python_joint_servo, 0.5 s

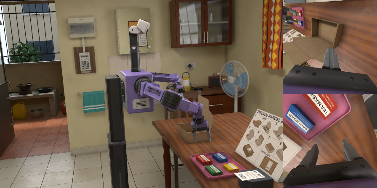R joints 79 81 74 130 -97 -70 11, 398 -280 854, 21 9 -97, -88 46 -15, 72. L joints 74 83 99 114 -39 -75 41, 447 258 989, 7 -62 -78, 4 78 -62, 0. Torso joints 782. Base. Camera -240 -1903 1476, 16 97 -18, 98 -18 -6
right.servo_j([1.382, 1.415, 1.290, 2.262, -1.696, -1.221, 0.195])
right.gripper.move(0.072)
left.servo_j([1.286, 1.455, 1.736, 1.983, -0.685, -1.307, 0.713])
left.gripper.move(0.000)
torso.move(0.782)
base.move(0.000, 0.000, 0.000)

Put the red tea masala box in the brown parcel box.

right.servo_j([1.424, 1.587, 1.241, 2.141, -1.449, -1.393, -0.607])
left.servo_j([1.299, 1.439, 1.739, 1.874, -0.469, -1.440, 0.657])
base.move(0.000, 0.000, -0.001)
